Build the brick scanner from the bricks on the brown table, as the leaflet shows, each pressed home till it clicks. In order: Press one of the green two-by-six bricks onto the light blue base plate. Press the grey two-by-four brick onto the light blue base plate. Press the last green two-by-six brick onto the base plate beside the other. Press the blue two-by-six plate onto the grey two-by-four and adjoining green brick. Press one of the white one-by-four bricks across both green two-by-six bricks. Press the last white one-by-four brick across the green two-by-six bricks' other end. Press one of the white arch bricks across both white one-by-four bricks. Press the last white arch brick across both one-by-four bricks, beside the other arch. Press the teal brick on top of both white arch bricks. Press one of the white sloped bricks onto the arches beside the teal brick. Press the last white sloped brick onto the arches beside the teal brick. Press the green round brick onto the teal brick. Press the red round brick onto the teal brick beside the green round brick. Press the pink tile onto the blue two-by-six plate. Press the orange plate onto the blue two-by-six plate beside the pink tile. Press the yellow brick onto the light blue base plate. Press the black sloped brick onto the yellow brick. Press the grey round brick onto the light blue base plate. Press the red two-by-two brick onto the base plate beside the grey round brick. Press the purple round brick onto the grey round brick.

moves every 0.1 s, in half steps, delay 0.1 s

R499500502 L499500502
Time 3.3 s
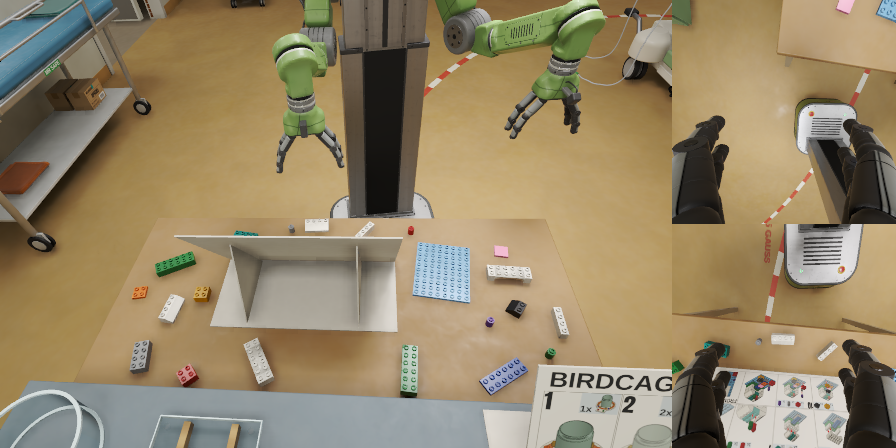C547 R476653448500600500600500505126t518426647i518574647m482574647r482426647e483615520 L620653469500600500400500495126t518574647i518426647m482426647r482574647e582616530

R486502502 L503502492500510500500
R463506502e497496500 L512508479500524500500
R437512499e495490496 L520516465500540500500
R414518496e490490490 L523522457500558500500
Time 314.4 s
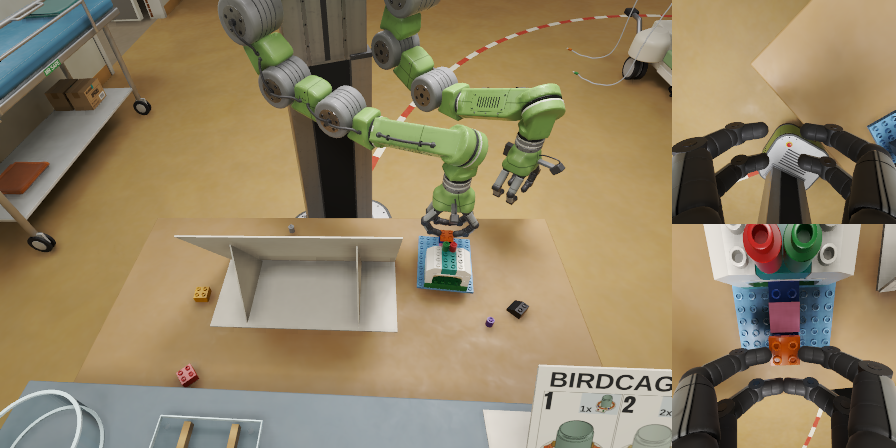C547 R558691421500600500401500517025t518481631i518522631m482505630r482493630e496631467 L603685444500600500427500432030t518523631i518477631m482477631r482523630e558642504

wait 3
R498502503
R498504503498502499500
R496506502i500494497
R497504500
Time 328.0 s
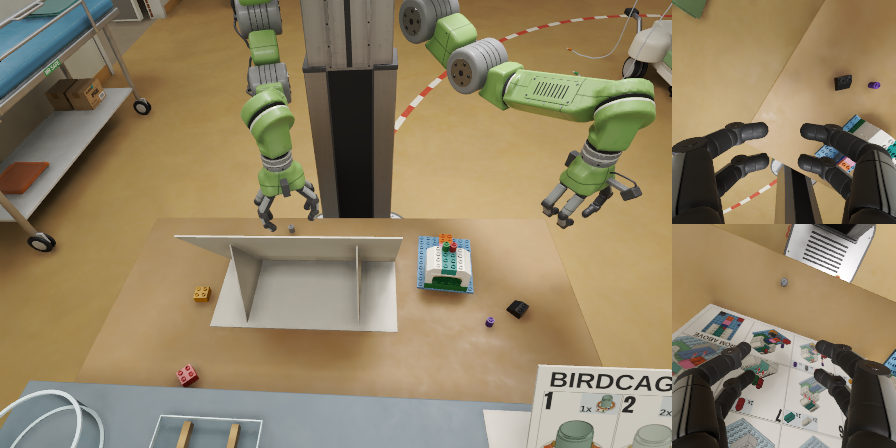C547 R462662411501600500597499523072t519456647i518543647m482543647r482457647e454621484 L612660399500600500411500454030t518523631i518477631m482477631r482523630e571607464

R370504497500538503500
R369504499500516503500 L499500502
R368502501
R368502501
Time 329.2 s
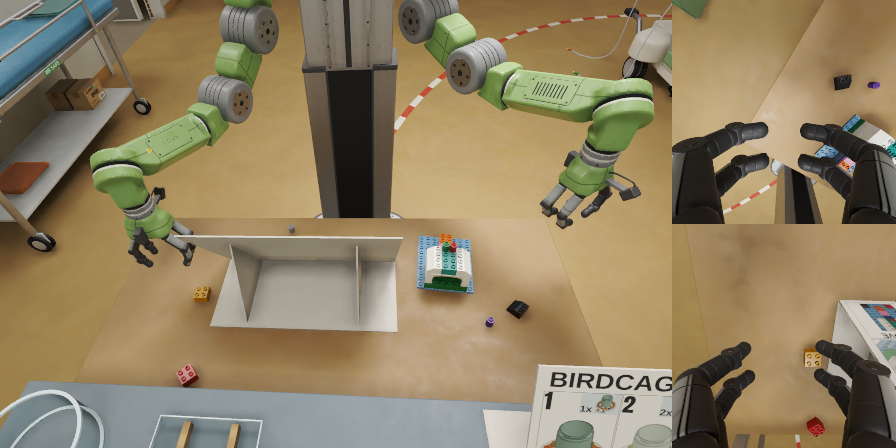C547 R394678396501600501600500498072t519456647i518543647m482544647r482457647e431618465 L612660399500600500411500454030t518523631i518477631m482477631r482523630e571607464

R542556436
R560536458
R552526479
R533522490
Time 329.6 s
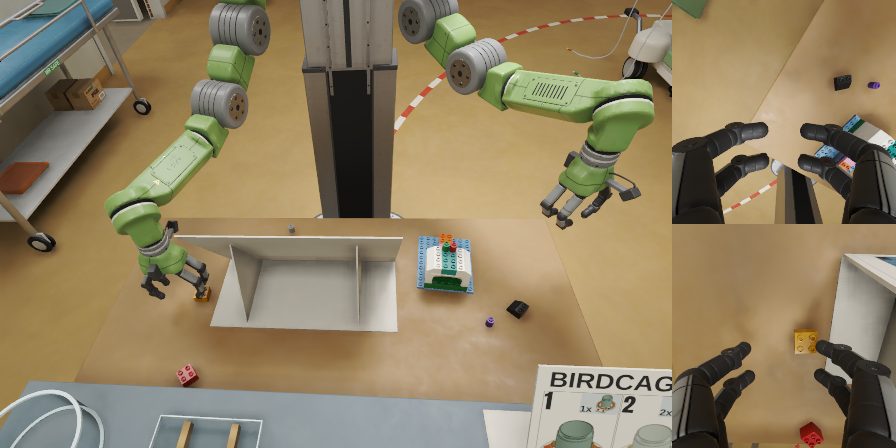C547 R402689384500600501600500498072t519456647i518543647m482544647r482457647e431614455 L612660399500600500411500454030t518523631i518477631m482477631r482523630e571607464

R514514498498500499500
hold
R499500502
hold
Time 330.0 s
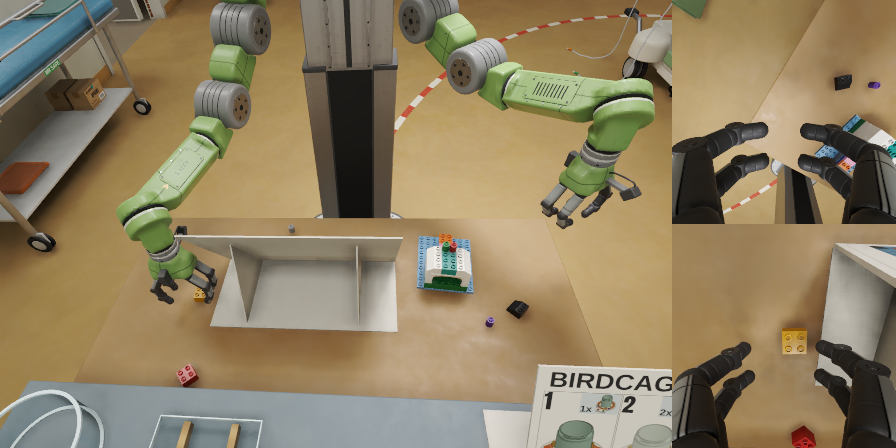C547 R405692383500600500600500498072t519456647i518543647m482544647r482457647e432615454 L612660399500600500411500454030t518523631i518477631m482477631r482523630e571607464

hold
L500498503
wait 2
R500514500
R500526500
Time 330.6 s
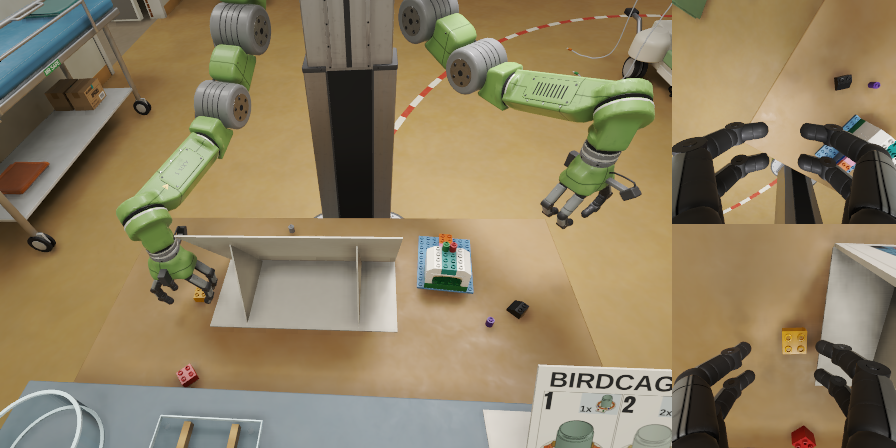C547 R405692383500600500600500498072t519456647i518543647m482544647r482457647e432615454 L612660399500600500411500454030t518523631i518477631m482477631r482523630e571607464

R500526500
R499518502
R500508500
R502504504
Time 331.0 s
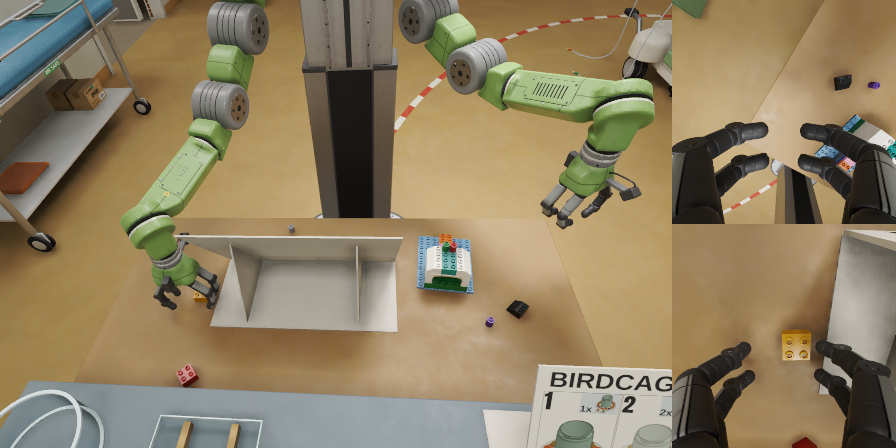C547 R405697383500600501600500498072t519456647i518543647m482544647r482457647e432614452 L612660399500600500411500454030t518523631i518477631m482477631r482523630e571607464

hold
hold
R499498502t500503500i500497500m500497500r500503500
Rt500505500i500495500m500495500r500505500
Rt500505500m500495500
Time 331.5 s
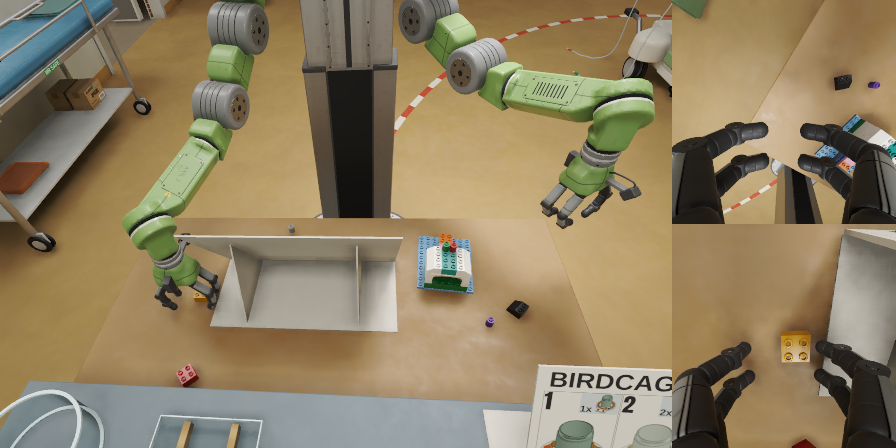C547 R405698383500600500600500498071t519457647i518543647m482543647r482457647e432614452 L612660399500600500411500454030t518523631i518477631m482477631r482523630e571607464

Rt500505500i500495500m500495500r500505500
Rt500505500i500495500m500495500r500505500
Rt500505500i500495500m500495500r500505500
Rt500505500i500495500m500495500r500505500
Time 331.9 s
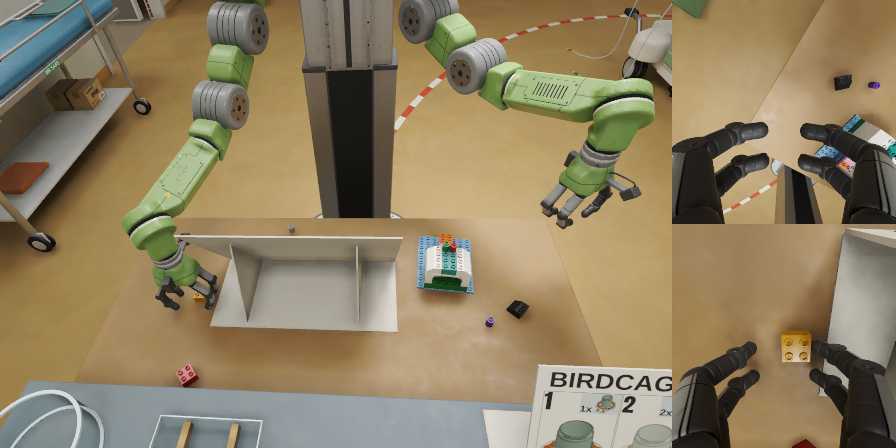C547 R405698383500600500600500498058t519463647i518537647m482537647r482463647e432614452 L612660399500600500411500454030t518523631i518477631m482477631r482523630e571607464

Rt500505500i500495500m500495500r500505500
Rt500506500i500495500m500495500r500505500
Rt500506500i500494500m500495500r500505500
Rt500506500i500494500m500495500r500506500
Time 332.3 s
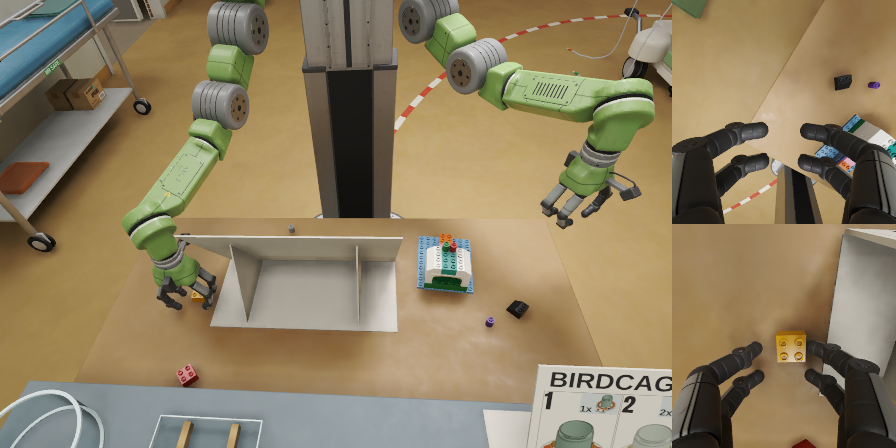C547 R405698383500600500600500498046t519470647i518531647m482531647r482469647e432614452 L612660399500600500411500454030t518523631i518477631m482477631r482523630e571607464

Rt500506500i500494500m500495500r500506500
Rt500506500i500494500m500495500r500506500
Rt500506500i500494500m500495500r500506500
Rt500506500i500494500m500495500r500506500
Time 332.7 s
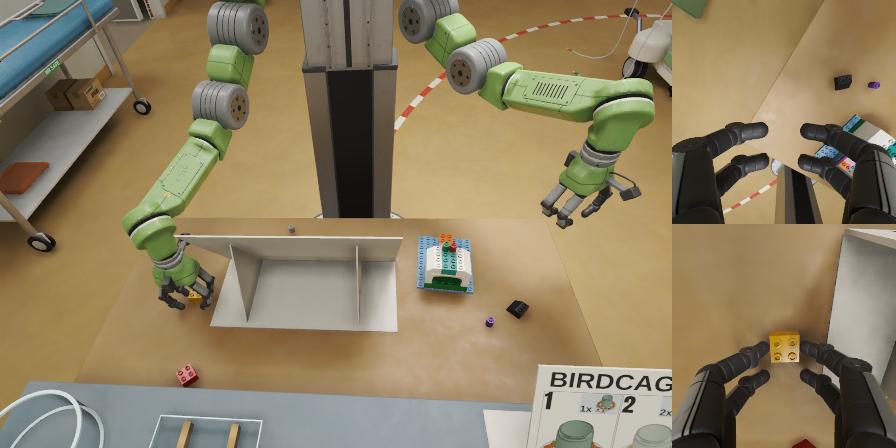C547 R405698383500600500600500498031t519478647i518524647m482526647r482476647e432614452 L612660399500600500411500454030t518523631i518477631m482477631r482523630e571607464

Rt500500499i500499500m500495500r500506500
Ri500499499m500495500r500506500
Rt500500499m500495500r500506500
Rm500495500r500506500
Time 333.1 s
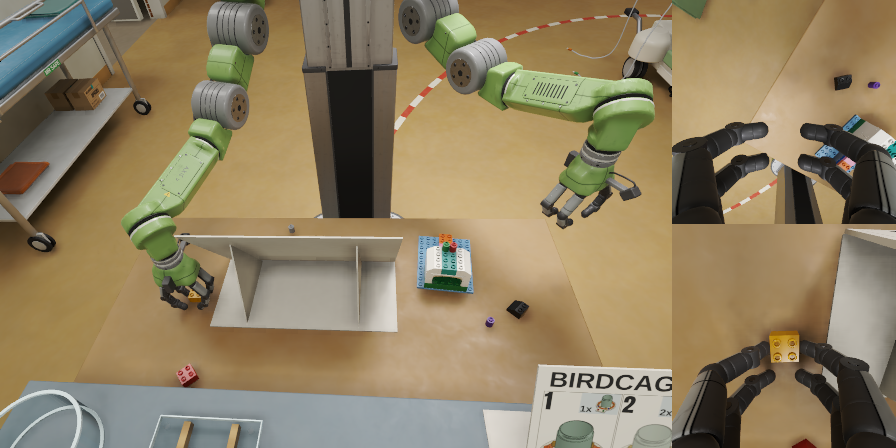C547 R405698383500600500600500498030t519478647i518524647m482520647r482483647e432614452 L612660399500600500411500454030t518523631i518477631m482477631r482523630e571607464

Rm500495500r500506500
Rm500495500r500506500
Rm500495500r500506500
Rm500495500r500506500
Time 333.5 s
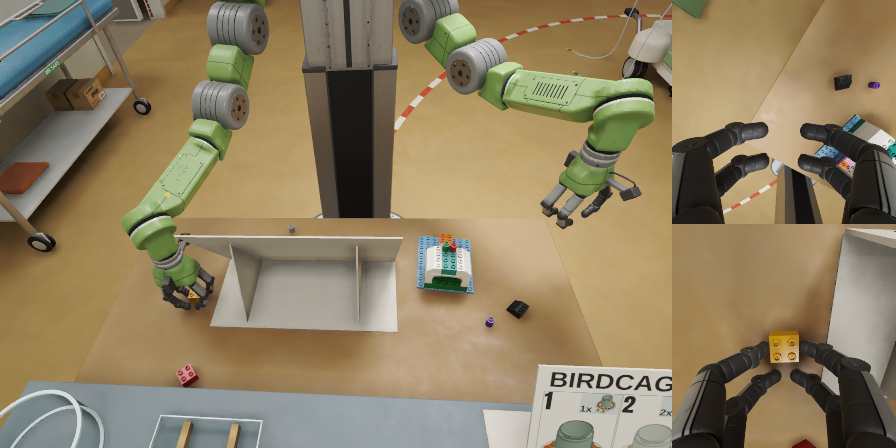C547 R405698383500600500600500498030t519478647i518524647m482514647r482490647e432614452 L612660399500600500411500454030t518523631i518477631m482477631r482523630e571607464

Rm500495500
Rm500495500
Rm500494500
Rt500509497i500487496m500488494r500513493
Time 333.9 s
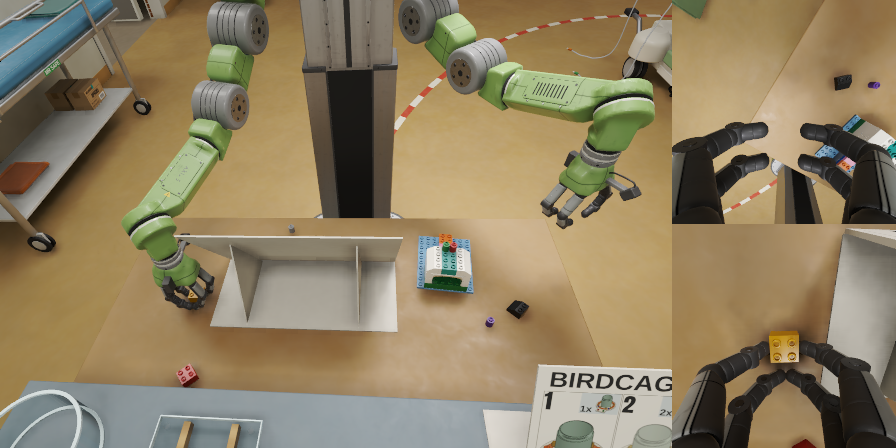C547 R405698383500600500600500498030t519478647i518524647m482509647r482494647e432614452 L612660399500600500411500454030t518523631i518477631m482477631r482523630e571607464

Rt500518493i500474490m500477486r500525485
Rt500524489i500465483m500469478r500534476
Rm500470480r500533478
Ri500467484
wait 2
R498478503
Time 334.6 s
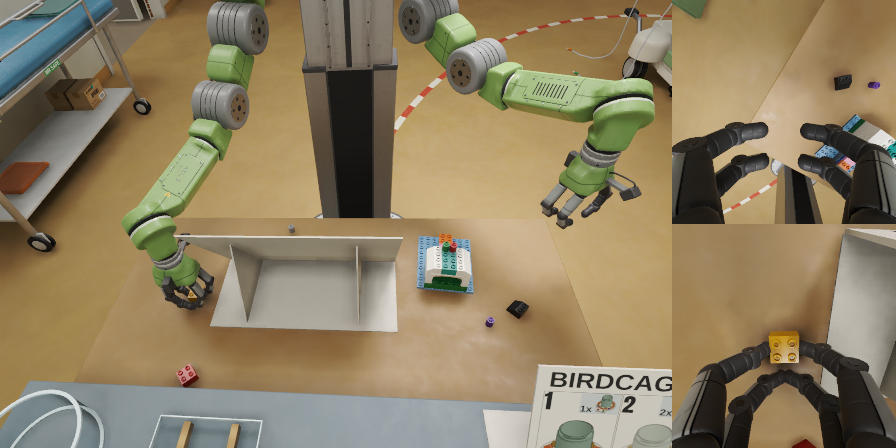C547 R405698383500600500600500498025t519480646i518521646m482506646r482496646e432614452 L612660399500600500411500454030t518523631i518477631m482477631r482523630e571607464

R489458504500498500500
R465444513500492500500
R442444526500482500500
R441450556500462500500
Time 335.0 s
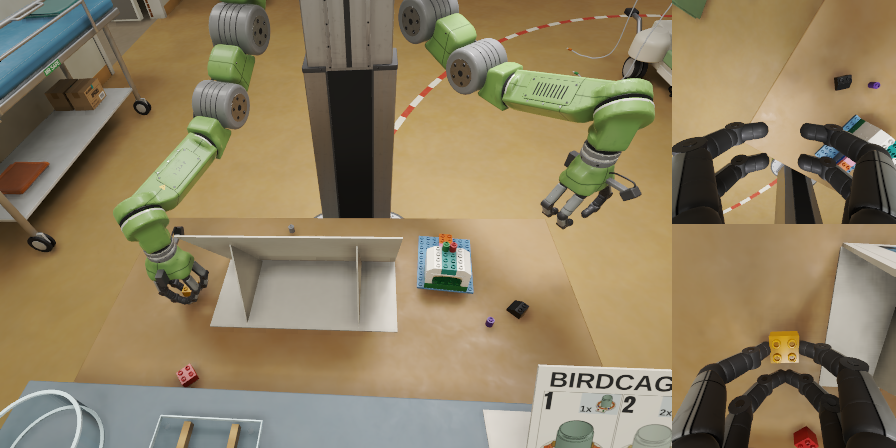C547 R402691384500600500600500500025t519480646i518521646m482506646r482496646e431614454 L612660399500600500411500454030t518523631i518477631m482477631r482523630e571607464

R458460589500442500500
R492474608500424500500
R523482610500412500500
R552488602503408500500
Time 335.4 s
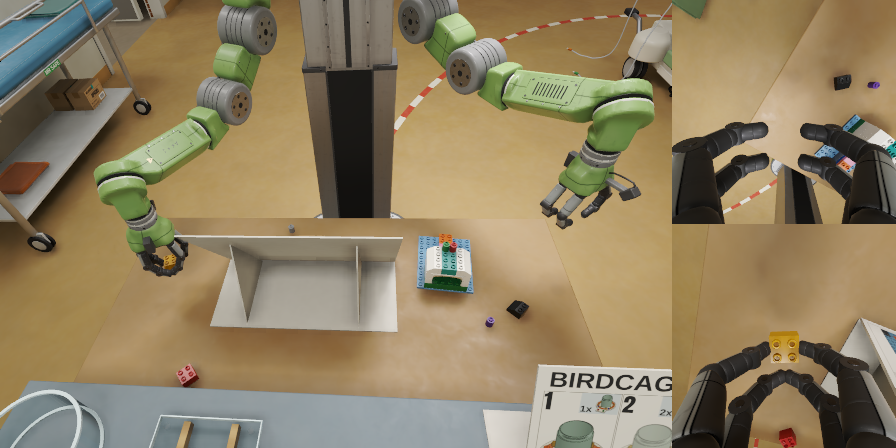C547 R393682399500600499593501537025t519480646i518521646m482506646r482496646e431620467 L612660399500600500411500454030t518523631i518477631m482477631r482523630e571607464

R570488585503408500500
R588486563503408500500
R599484542503408500500
R607484522503408500500
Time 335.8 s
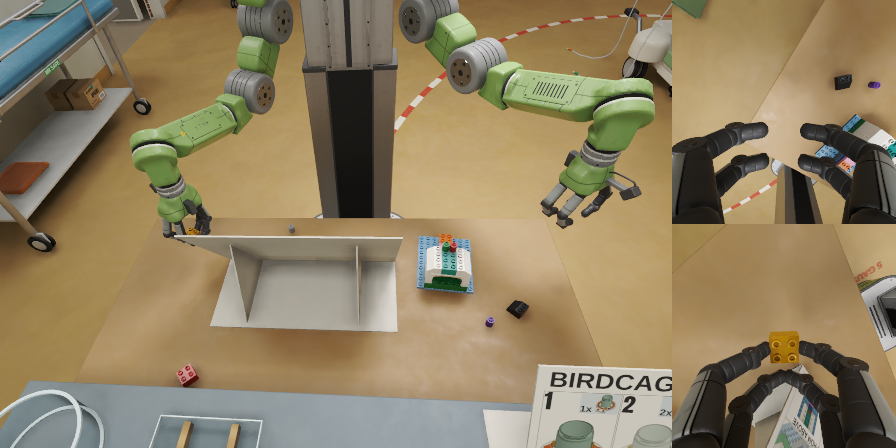C547 R407679417500600499551501586025t519480646i518521646m482506646r482496646e442624485 L612660399500600500411500454030t518523631i518477631m482477631r482523630e571607464

R611484508501408498500
R612486499501406498500
R613490495501406498500e516484515 Le500502500
R613496492501408498500
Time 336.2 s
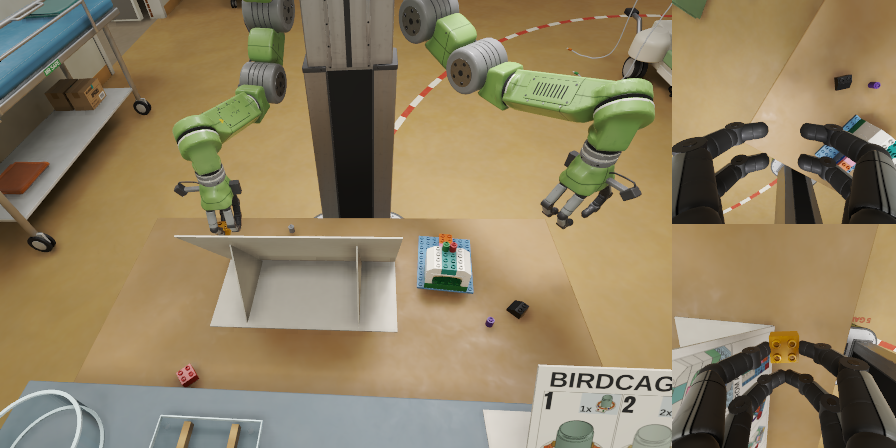C547 R429676419499600500487500599025t519480646i518521646m482506646r482496646e449623493 L612660399500600500411500454030t518523631i518477631m482477631r482523630e571607464

R613500492500408497500
R613504492500408497500
R613506492500408497500
R615510493500408497500
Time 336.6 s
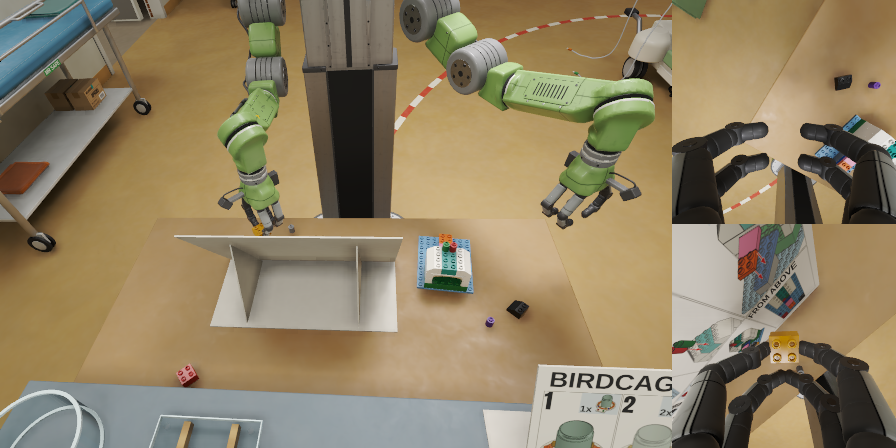C547 R452675418499600500429499570025t519480646i518521646m482506646r482496646e451621494 L612660399500600500411500454030t518523631i518477631m482477631r482523630e571607464

R615512493500408497500
R613514492500406497500
R612516493500408497500
R612518496500408497500
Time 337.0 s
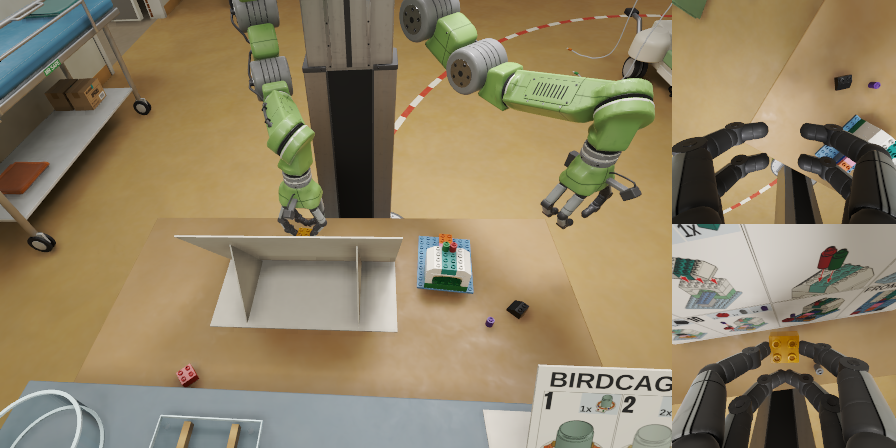C547 R475678416499600501401499512025t519480646i518521646m482506646r482496646e455620490 L612660399500600500411500454030t518523631i518477631m482477631r482523630e571607464

R612518499498408499500
R613518502500408497500
R613516502500408497500
R613518507500408497500
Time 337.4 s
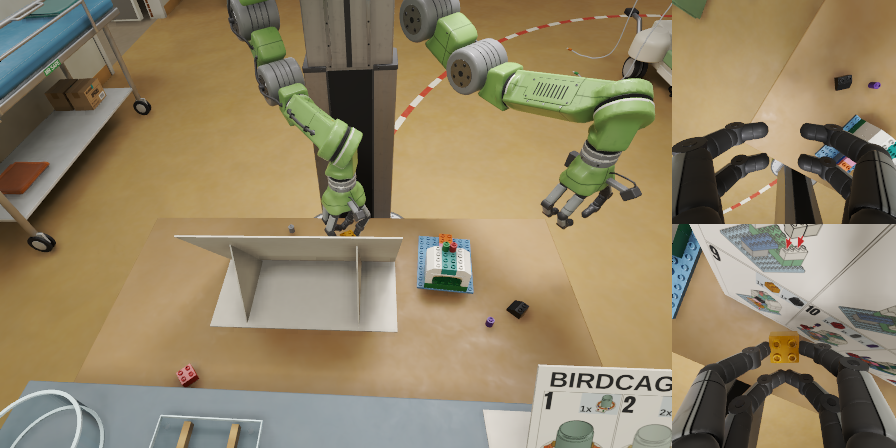C547 R498681415499600500414499449025t519480646i518521646m482506646r482496646e462619483 L612660399500600500411500454030t518523631i518477631m482477631r482523630e571607464

R615518511500410497500
R618522521500418497500
R619522527500432497500
R606526530500454497500
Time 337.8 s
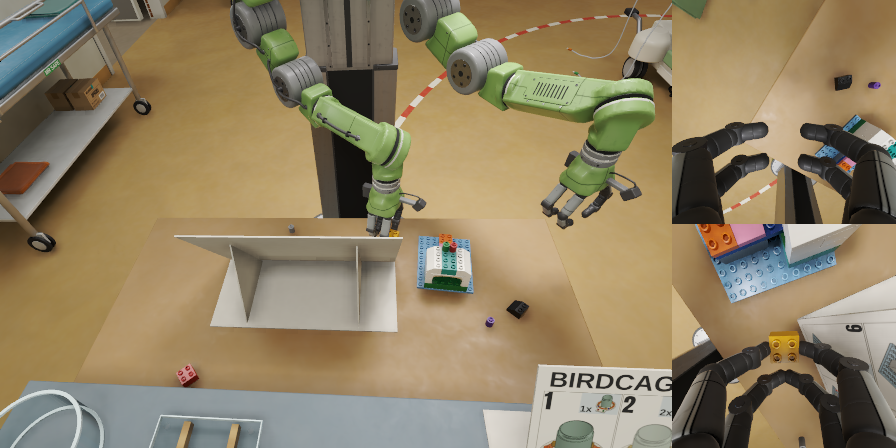C547 R522685417499600501461500408025t519480646i518521646m482506646r482496646e473616476 L612660399500600500411500454030t518523631i518477631m482477631r482523630e571607464

R586528526500474497500
R555530520
R530528513
R509518507
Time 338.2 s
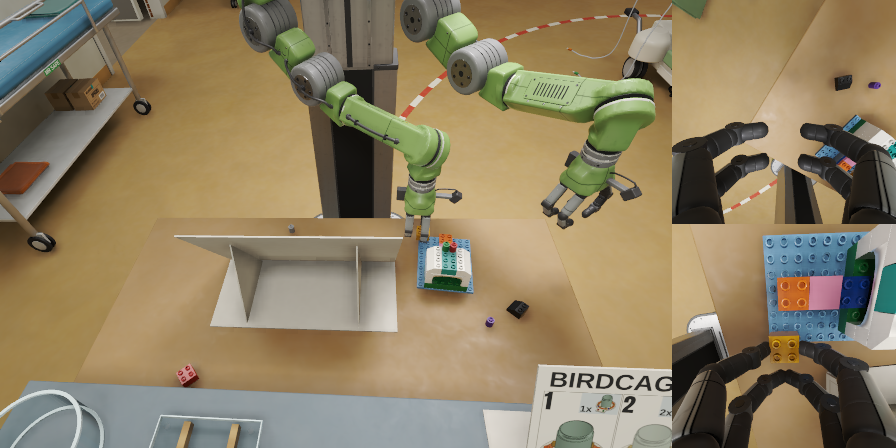C547 R540691422499600501483500401025t519480646i518521646m482506646r482496646e484613473 L612660399500600500411500454030t518523631i518477631m482477631r482523630e571607464

R502506504498500499500
hold
hold
hold
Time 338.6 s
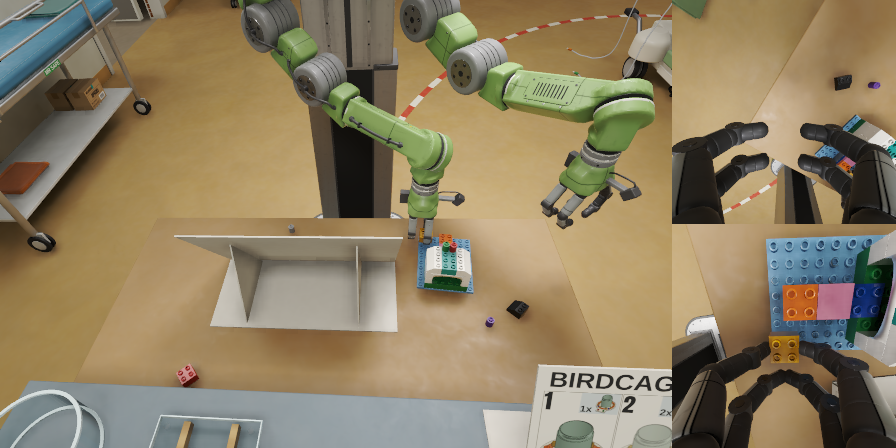C547 R541694423500600500483500401025t519480646i518521646m482506646r482496646e485614473 L612660399500600500411500454030t518523631i518477631m482477631r482523630e571607464

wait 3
R499500502498500499500
R502500501
R500502503
R499504502
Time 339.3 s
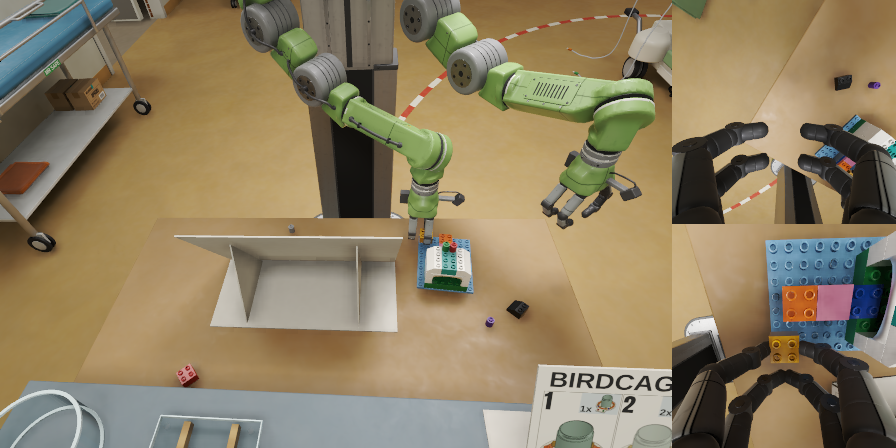C547 R542694423500600499483499401025t519480646i518521646m482506646r482496646e485614473 L612660399500600500411500454030t518523631i518477631m482477631r482523630e571607464

R498506503
R496504502
R498504503
R499502502
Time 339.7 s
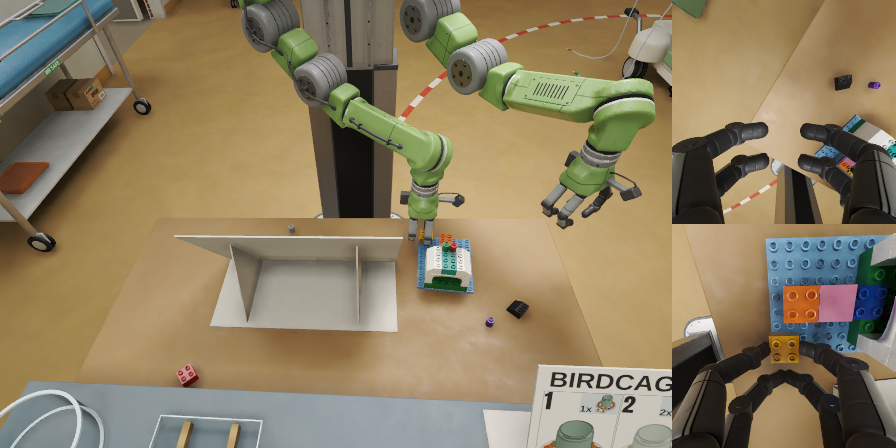C547 R542695423500600499483499401025t519480646i518521646m482506646r482496646e485614473 L612660399500600500411500454030t518523631i518477631m482477631r482523630e571607464

hold
R497498500
R494498501
R495500503
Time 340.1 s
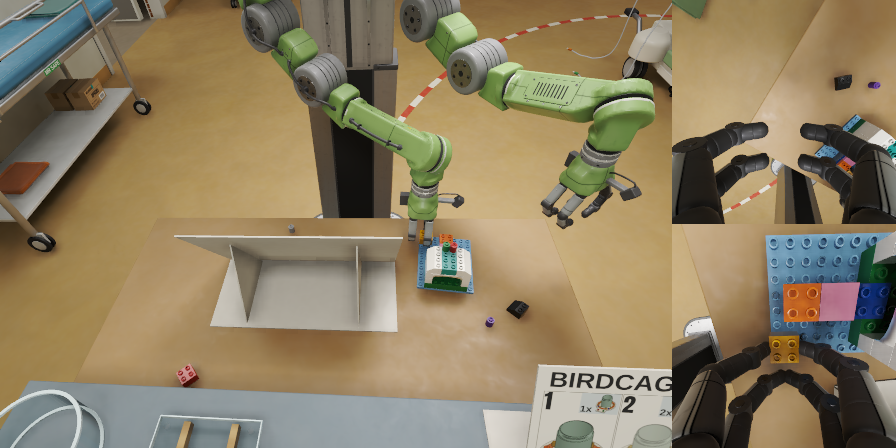C547 R542696423500600499483499401025t519480646i518521646m482506646r482496646e485614473 L612660399500600500411500454030t518523631i518477631m482477631r482523630e571607464

R499500504
R501500506
R502500504
R502500501
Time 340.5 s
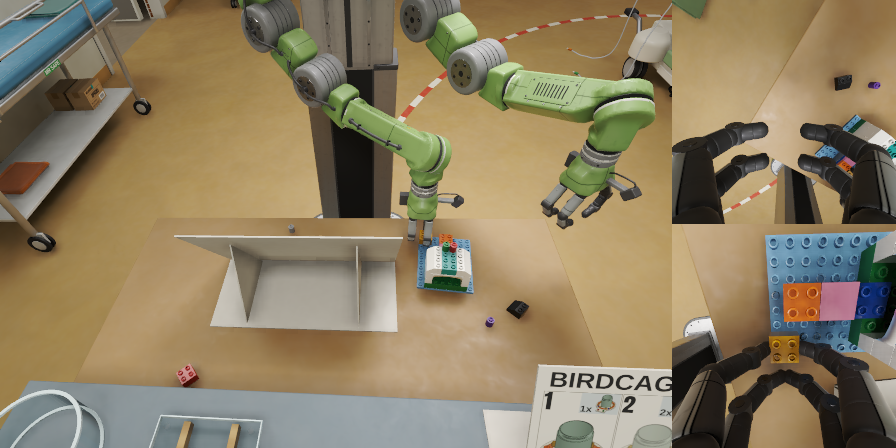C547 R542696423500600499483499401025t519480646i518522646m482506646r482496646e485614473 L612660399500600500411500454030t518523631i518477631m482477631r482523630e571607464

R500506500
R497512500
R494518501
R494522501500500500500
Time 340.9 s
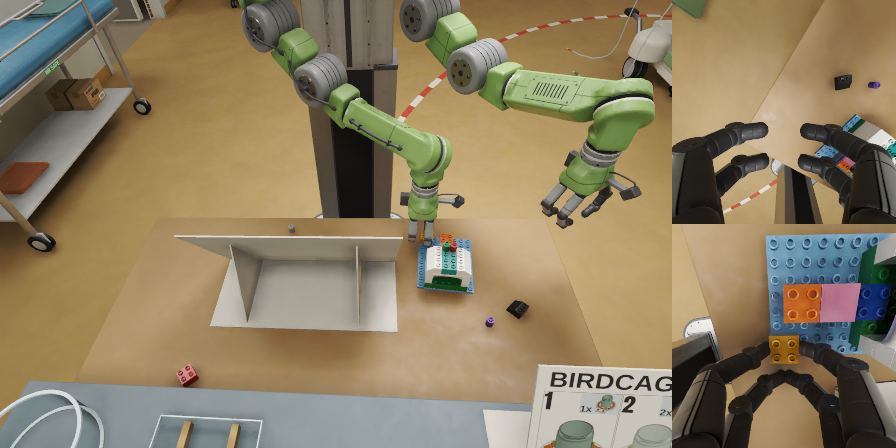C547 R542696423501600499483499401025t519480646i518521646m482506646r482496646e485614473 L612660399500600500411500454030t518523631i518477631m482477631r482523630e571607464

hold
R496514502
R496506502
R496496502
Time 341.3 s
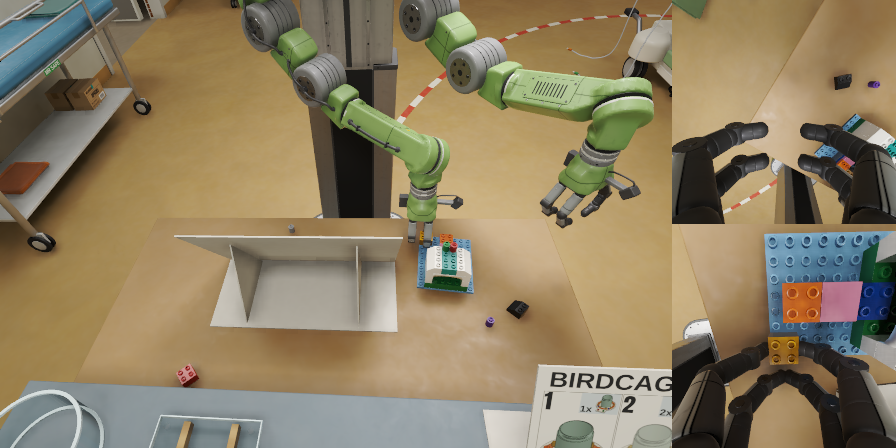C547 R542697423502600499483499402025t518480645i518521645m482506646r482496646e485614472 L612660399500600500411500454030t518523631i518477631m482477631r482523630e571607464

R496496502
hold
hold
hold
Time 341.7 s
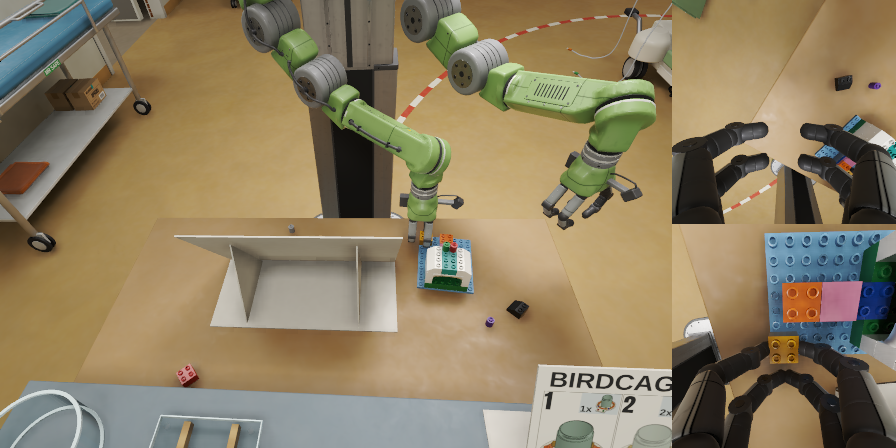C547 R542697423501600500483500401025t519480645i518521646m482506646r482496646e485614473 L613660399500600500411500454030t518523631i518477631m482477631r482523630e571607464

Lt500506506i500495506m500494506r500506506
Lt500518514i500479515m500479515r500522515
Lt500536516i500461516m500461516r500539516
Lt500540509i500458509m500458509r500542509
